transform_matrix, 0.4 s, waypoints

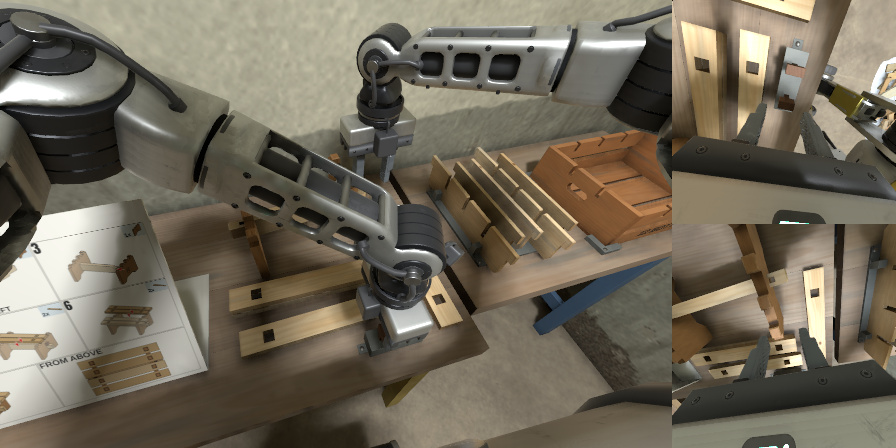R 505 -168 176, -1 -1 -100, 10 -99 0, 42. L 264 -123 95, 0 0 -100, -100 -7 0, 48. Base. Head -12 50. Camera 115 -16 532, 63 -13 -77, -21 -98 0
right matrix: 0.995 0.102 -0.009 0.505 0.102 -0.995 -0.005 -0.168 -0.009 0.004 -1.000 0.176; gripper: 0.042
left matrix: 0.065 -0.998 0.003 0.264 -0.998 -0.065 0.002 -0.123 -0.002 -0.003 -1.000 0.095; gripper: 0.048
base: 0.000 0.000 0.000
head: -0.211 0.872

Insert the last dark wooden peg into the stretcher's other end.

right matrix: 0.995 0.101 -0.009 0.505 0.101 -0.995 -0.005 -0.168 -0.009 0.004 -1.000 0.176
left matrix: 0.066 -0.998 0.002 0.263 -0.998 -0.066 0.003 -0.122 -0.003 -0.002 -1.000 0.062
